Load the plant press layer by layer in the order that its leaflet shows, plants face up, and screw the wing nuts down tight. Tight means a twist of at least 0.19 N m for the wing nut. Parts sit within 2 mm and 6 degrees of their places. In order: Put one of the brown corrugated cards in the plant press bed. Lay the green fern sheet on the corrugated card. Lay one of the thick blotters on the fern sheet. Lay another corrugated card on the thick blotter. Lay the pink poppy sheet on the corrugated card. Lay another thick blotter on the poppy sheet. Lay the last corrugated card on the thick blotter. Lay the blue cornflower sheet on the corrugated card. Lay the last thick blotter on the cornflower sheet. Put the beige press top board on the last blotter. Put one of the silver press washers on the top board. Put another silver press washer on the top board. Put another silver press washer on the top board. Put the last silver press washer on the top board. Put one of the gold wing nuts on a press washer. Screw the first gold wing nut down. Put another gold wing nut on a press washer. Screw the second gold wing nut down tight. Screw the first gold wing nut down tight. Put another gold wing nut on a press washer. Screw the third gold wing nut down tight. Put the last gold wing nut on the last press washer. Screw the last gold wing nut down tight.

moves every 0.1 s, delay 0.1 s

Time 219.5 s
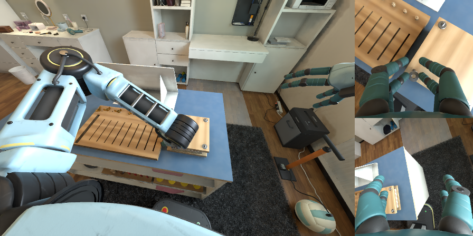C551 R603562328488582557588535467112t519434631i519566631m481566631r481434631e624547228 L491612316481587546593500538019t518517631i519482631m481482631r481518631e433541316 E517550

hold
L499503500
hold
hold
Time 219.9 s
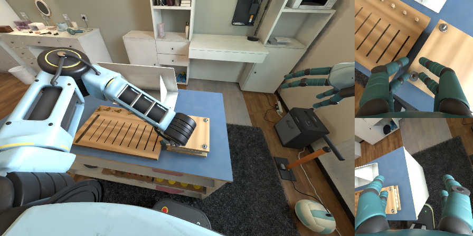C551 R603562328488582557588535467112t519434631i519566631m481566631r481434631e624547228 L490613317481587546593500538019t518517631i519482631m481482631r481518631e432541316 E517550

hold
hold
Lr500495499
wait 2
L499502499
L499504499
L499505499
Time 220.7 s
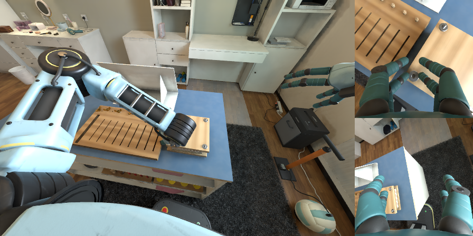C551 R603562328488582557588535467112t519434631i519566631m481566631r481434631e624547228 L490613317481587546593500538019t518517631i519482631m481482631r481518631e433542316 E517550

L499506499
L499505499
L499504499
hold
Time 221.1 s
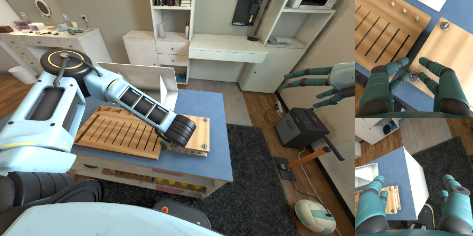C551 R603562328488582557588535467112t519434631i519566631m481566631r481434631e624547228 L490615317481587546593500538019t518517631i519482631m481482631r481517631e433542316 E517550

hold
Lt500505500i500496500m500499499r500501499
Lm500498499r500502499
Lm500498499r500503499
Lm500498499
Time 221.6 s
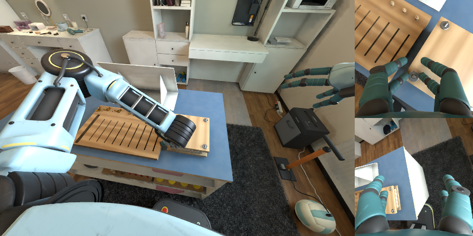C551 R603562328488582557588535467112t519434631i519566631m481566631r481434631e624547228 L490615317481587546593500538027t518522631i519479631m481481630r481519630e433542316 E517550

L498497500m500497500r500503500
L497488501500499499500r500503500
L492481507500493496500t500495500i500505500m500502501r500497501
L483478515499484490500r500497501
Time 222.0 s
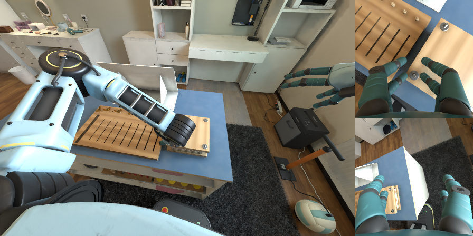C551 R603562328488582557588535467112t519434631i519566631m481566631r481434631e624547228 L490612318482587546592499539026t518521631i519479631m481479630r481521630e431541315 E517550

L471483527499472484500t500495500i500505500
L459489537498462479500m500504500r500497500
L451495544497454476500t500497499i500505498m500504499r500495499
L447499547496449476500t500499500i500501500m500502500r500498500
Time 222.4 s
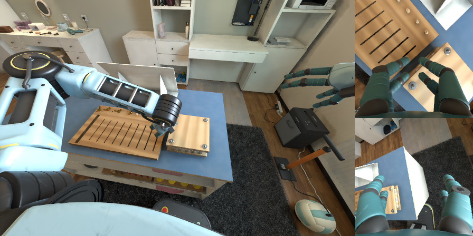C551 R603562328488582557588535467112t519434631i519566631m481566631r481434631e624547228 L477607330486592536564481574015t518515630i519485630m481484630r481516631e412543309 E517550

L445502548496446477500t500497499i500505499m500503499r500496499
L445505548495445479500t500501501i500499501m500500501r500501501e459511471
L444508547495444481500e470509476
L443512546494444483500
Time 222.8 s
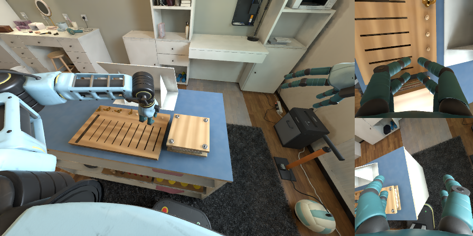C551 R603561328488582557588535467112t519434631i519566631m481566631r481434631e624547228 L462608343490597524512478597014t518516631i519486631m481484631r481515631e398547299 E517550

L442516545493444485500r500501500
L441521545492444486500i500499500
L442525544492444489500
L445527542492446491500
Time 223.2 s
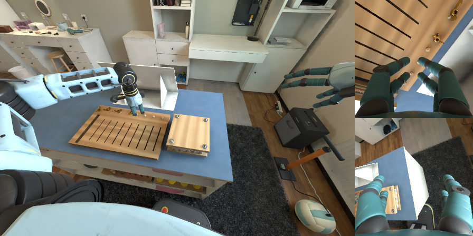C551 R603561328488582557588535467112t519434631i519566631m481566631r481434631e624547228 L443614357496599510450490586016t518516631i519484631m481484631r481516631e394551296 E517550

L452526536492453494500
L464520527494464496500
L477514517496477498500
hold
